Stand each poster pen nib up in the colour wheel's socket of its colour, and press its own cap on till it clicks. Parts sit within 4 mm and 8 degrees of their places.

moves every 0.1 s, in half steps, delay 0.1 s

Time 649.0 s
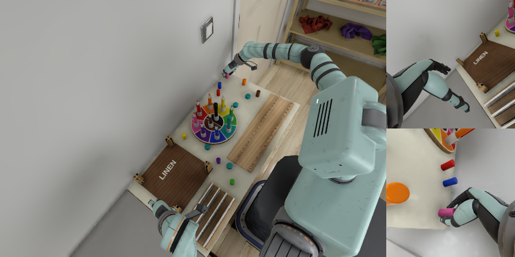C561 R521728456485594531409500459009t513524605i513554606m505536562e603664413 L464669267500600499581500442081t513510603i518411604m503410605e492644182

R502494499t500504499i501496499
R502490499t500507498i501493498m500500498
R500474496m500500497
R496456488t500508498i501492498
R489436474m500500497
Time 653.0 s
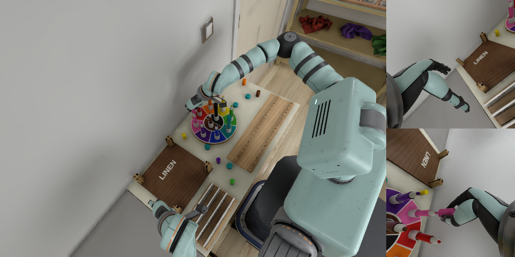C561 R478692377486594531409500459007t513525605i513552606m506538555e571638405 L463669267500600500581500442081t513510603i518411604m503410605e492644182

R505516502497500504500t500513496i502487495
R503522501497500504500i502486495m500500499
R503528501m500500499
R503526501
R504522498
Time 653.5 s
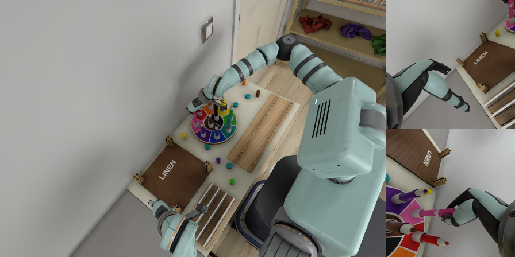C561 R478699378484594530409498459006t512525604i513551605m506538553e571643406 L463669267500600500581500442081t513510603i518411604m503410605e492644182

R504522498
R503522501e494510497
R504522503
R504522503
R502520504t504513497
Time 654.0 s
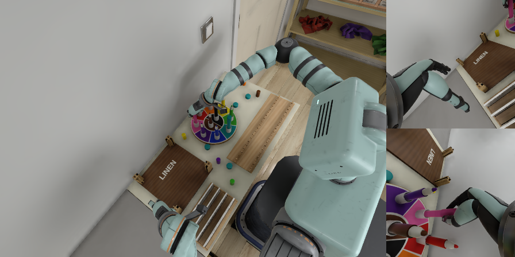C561 R478703377483594530409497458006t510526604i513551605m506538552e571645405 L464669267500600500581500442081t513510603i518411604m503410605e492644182

hold
hold
hold
R505504504t503511497i502491497m500500501
R505492504t501504499i500497499
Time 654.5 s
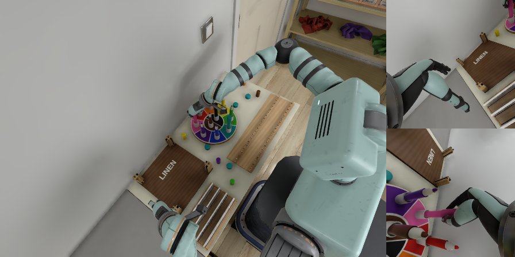C561 R478703377483594530409497458006t510525605i513550605m506538552e571645405 L464669267500600500581500442081t513510603i518411604m503410605e492644182

R503492505t500499500i500501500
R504490503t500498500
R504476500t500498500i500501500
R504458498500502500500t500498500i500502500
R502440499498506501500t500495500i500506500m500500501
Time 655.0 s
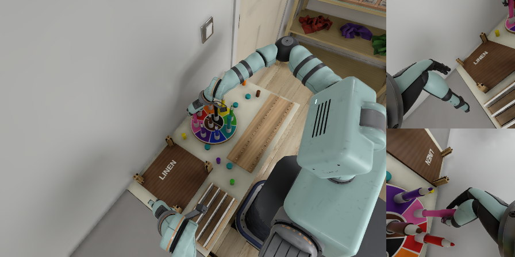C561 R478700378484594530409497459010t510522605i513553605m506538552e571643406 L463669267500600500581500442081t513510603i518411604m503410605e492644182

R501430497496512500500t502491500i500511500m500501503
R494438494495522498500t502491500i500511500m500498506
R487458489493532499500i500508500m500498506
R475484475491536500500t501497500m499499506
R462510464490536498500m499500504
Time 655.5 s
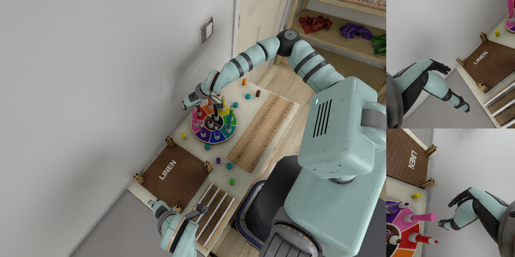C561 R476686375490596527403496478025t512513605i513565605m506536559e569635403 L464669267500600500581500442081t513510603i518411604m503410605e492644182

R459540461490536498500m500500503
R461562462491536500500
R467574468491536500500e441536454
R475580475490536498500
R482582480490536498500
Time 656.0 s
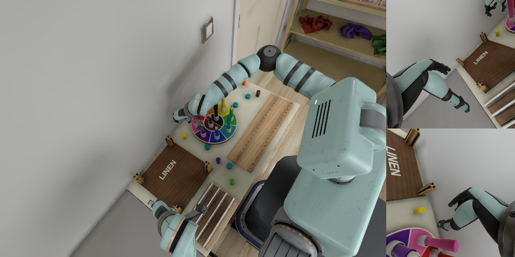C561 R465704364502598518401498517026t512512605i513566605m505536562e550642390 L463669267500600500581500442081t513510603i518411604m503410605e492644182

R486578487493534499500
R494562492496524500500
R498540496498512501500
R502518499498504501500
R504504500
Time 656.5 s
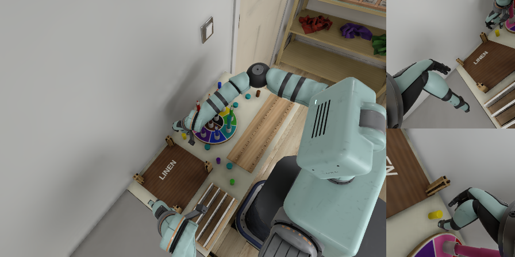C561 R462718362505599513406500535026t512512605i513566605m505536562e545652383 L463669267500600500581500442081t513510603i518411604m503410605e492644182

hold
hold
hold
R504530498t501505500i500495500
R505558497
R504546498t500506500i500495500
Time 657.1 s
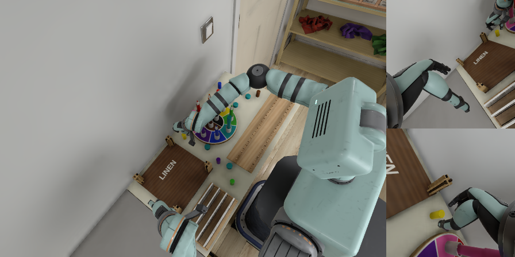C561 R463722362505599513406500535025t512513605i513565605m505536562e545654383 L463669267500600500581500442081t513510603i518411604m503410605e492644182

R503520501t500505500i500495500
R504504500t500505500i500495500
Rt500505500i500495500
Rt500505500i500495500
Rt500505500i500495500
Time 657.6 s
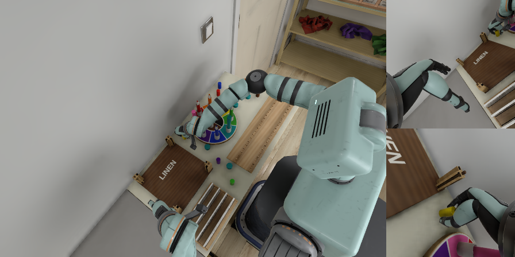C561 R463728362505599513406500535013t513521605i513557605m506536562e545658382 L463669267500600500581500442081t513510603i518411604m503410605e492644182

Rt500505500i500495500
Rt500505500i500495500
R503494501t500503499i500497499
R503490501t500507498i501493498m500500498
R503474501500502500500i501493497m500500497
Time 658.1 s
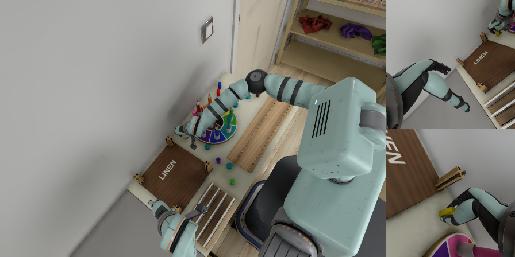C561 R463728362505599513406500535007t513525605i513552606m506536562e545658382 L463669267500600500581500442081t513510603i518411604m503410605e492644182

R503454501t500509498i501492498e497470504
R505428502500502500500m500500497e502454508
R507410501500504500500t501509498m500500497e506446511
R513400507500506500500t501508498e509442513
R518400513500506500500m500500497e516442517
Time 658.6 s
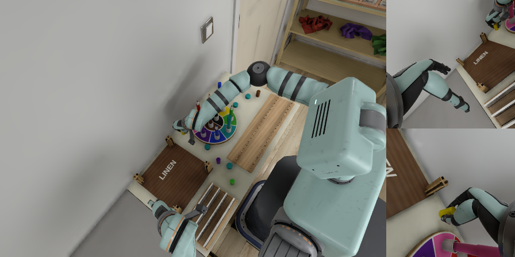C561 R463713362505599513407500537006t512526605i513552606m506537558e545648384 L463669267500600500581500442081t513510603i518411604m503410605e492644182

R529402521500508500500e525440521
R541410530500510500500
R556426540500512500500
R569442549499512498500m500501499
R578458556499510498500
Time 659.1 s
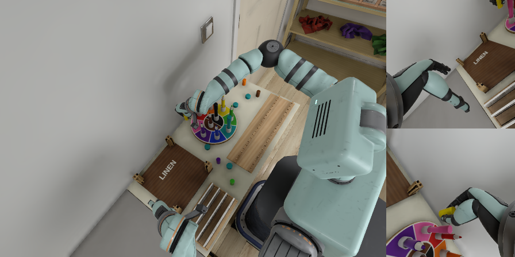C561 R472689369505599513411499545006t512526605i513552606m506537555e554632392 L463669267500600500581500442081t513510603i518411604m503410605e492644182

R580472559501510497500
R582482560501512497500
R585490561500512500500
R586500563500510500500
R583508562499508498500
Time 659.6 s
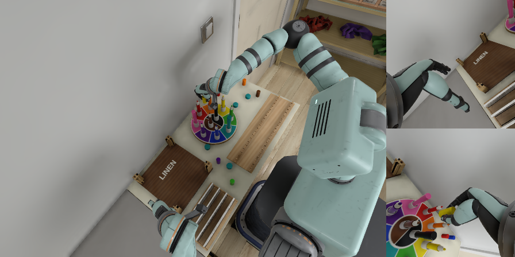C561 R496682386506599512416499554006t512526605i513552606m506538554e580626406 L463669267500600500581500442081t513510603i518411604m503410605e492644182

R578520556501506497500
R567532548501506497500
R544538531
R521534514
R506520503e498504501
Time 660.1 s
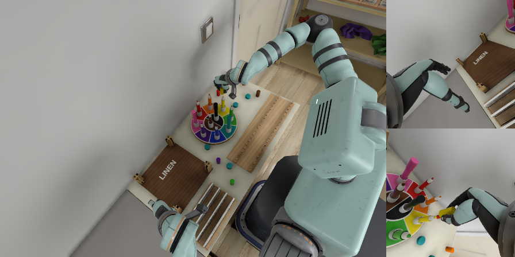C561 R512690399508599511419500558006t512526605i513552606m506538554e595630411 L464669267500600500581500442081t513510603i518411604m503410605e492644182

hold
hold
hold
hold
hold
hold
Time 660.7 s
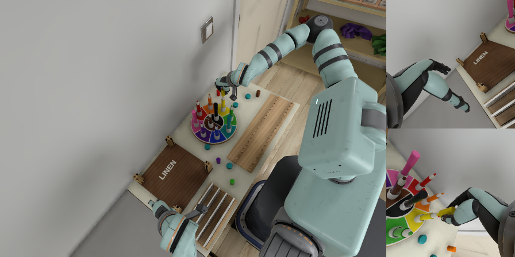C561 R513692399508599512419500558006t512526605i513552606m506538554e594629411 L464669267500600500581500442081t513510603i518411604m503410605e492644182

hold
R501498497
hold
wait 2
R503506501498502505500t502511497i502488496
R504516500498500508500t502513496i502486495m500500499
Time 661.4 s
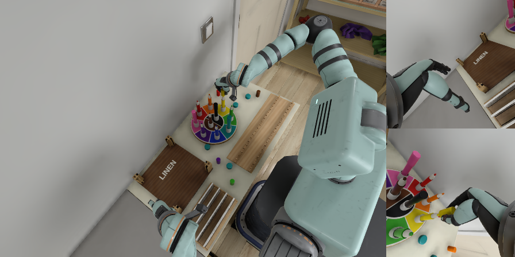C561 R512692399508599511419500558006t512526605i513552606m506538554e594630411 L464669267500600500581500442081t513510603i518411604m503410605e492644182

R504526500t502514496
R503530501498500501500
R502528499m500500499
R502524499
R502522499
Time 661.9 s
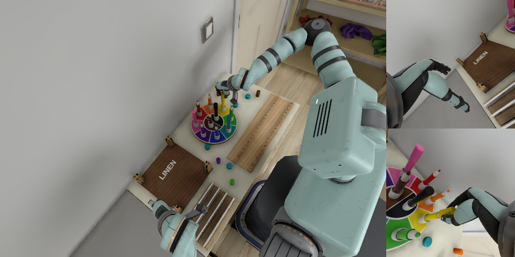C561 R512700399505599510419499558006t513526605i513551605m506538553e594634412 L463669267500600500581500442081t513510603i518411604m503410605e492644182

R502522499
R504524500
R503524501
R503522501
hold
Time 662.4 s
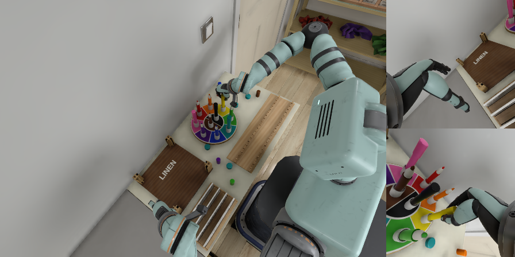C561 R512703399504599511419497558006t513525605i513551605m506538552e593636412 L464669267500600500581500442081t513510603i518411604m503410605e492644182

hold
R504506500t500508498i501494498m500500501
R504492500t500501500i500501500
R503490501t500499500i500501500
R504488500t500498500i500501500
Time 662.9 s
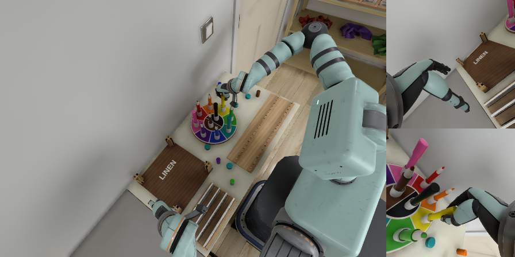C561 R512703399505599510419499558008t513524605i513552605m506538552e594636412 L463669267500600499581500442081t513510603i518411604m503410605e492644182

R509476504t500498500i500501500
R515466515t500497500i500502500
R532472538t500493499i500508500m500500502
R547484561500496500500t500490499i500512500m500499505
R556500574500492500500m500497507
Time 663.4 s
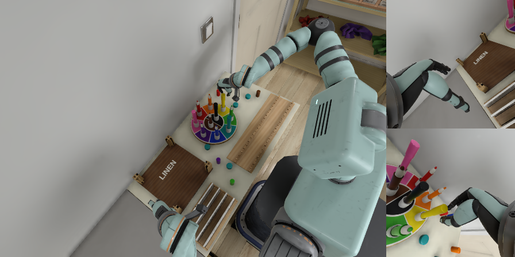C561 R517697405505599510419498558016t513519605i513557605m506538553e604633412 L463669267500600500581500442081t513510603i518411604m503410605e492644182

R559514577502488499500i500506500m499499506
R559524575502484499500m499500505
R556530574501482497500
R556534574501482497500m500500502
R554540571502482499500e530502493
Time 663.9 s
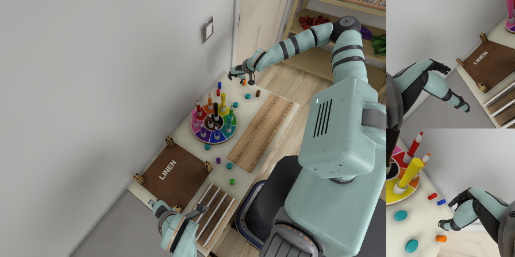C561 R532703426505599511411499546026t512512604i513566605m505537561e622634411 L464669267500600500581500442081t513510603i518411604m503410605e492644182

R550548564504486498500m500500501
R544550556504488498500
R532546538502492499500
R518536520500496500500
R506518508
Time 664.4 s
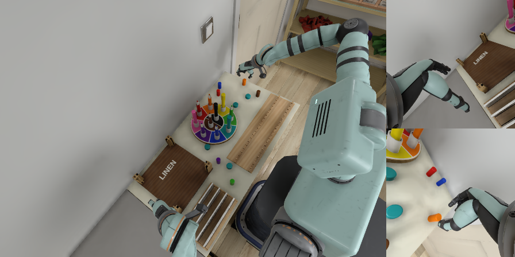C561 R543716441505599513407500536026t512512604i513566605m505537562e625636411 L464669267500600500581500442081t513510603i518411604m503410605e492644182

hold
R501498497
hold
hold
hold
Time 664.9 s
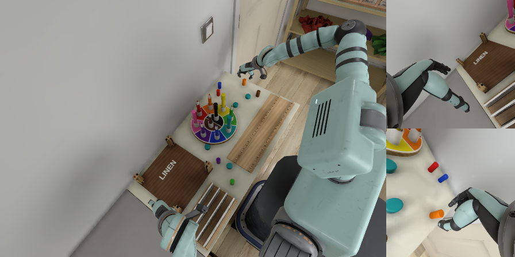C561 R544719442505599513406500535026t512512604i513566605m505537562e624637411 L464669267500600499581500442081t513510603i518411604m503410605e492644182

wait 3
R501528497t500505500i500495500
R501558497
R501546497t500505500i500495500
R501520497t500504500i500495500
Rt500504500i500495500
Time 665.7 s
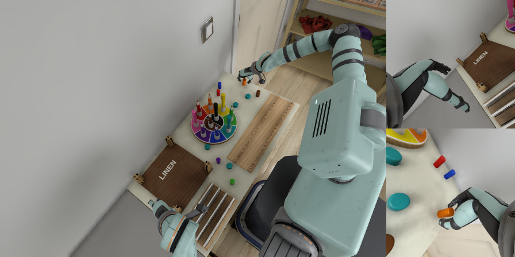C561 R543727442505599513406500535020t513516604i513561605m505537562e622642412 L464669267500600499581500442081t513510603i518411604m503410605e492644182

Ri500495500
Rt500504500i500495500
Rt500504500i500495500
Rt500504500i500495500
Rt500504500i500495500
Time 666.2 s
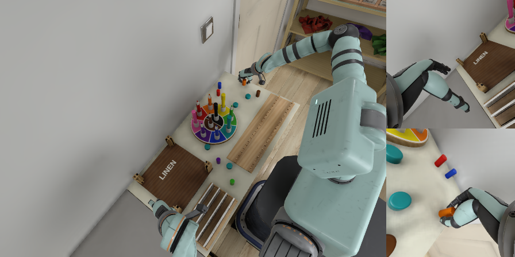C561 R543728442505599513406500535011t513522604i513554606m505537562e622642412 L464669267500600500581500442081t513510603i518411604m503410605e492644182

R502496499t500504500i500494500
R502490499t500502500i500496499
R498474496t500506498i501493497m500500497
R494456494t501507498
R485436485t501510498i501492498
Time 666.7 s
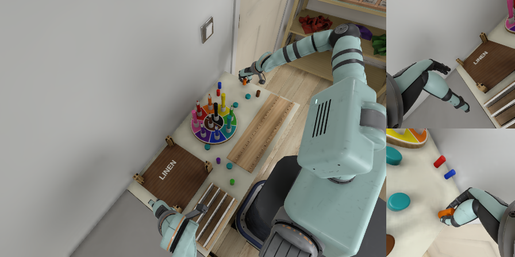C561 R543725441505599513406500535008t512523605i513550605m505537561e623640412 L464669267500600499581500442081t513510603i518411604m503410605e492644182

R473420476m500500497
R464416467t501509498
R453420459m500500497
R446428454e467476502
R442434452m500500498e459480504
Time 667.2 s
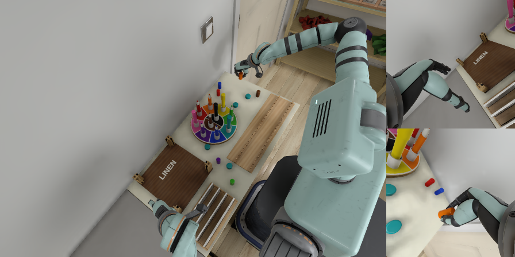C561 R535706434505599513407500536007t513524605i513550606m505537557e622634411 L464669267500600499581500442081t513510603i518411604m503410605e492644182

R438440447
R434446445m500500498
R431452444
R430462442
R428472439
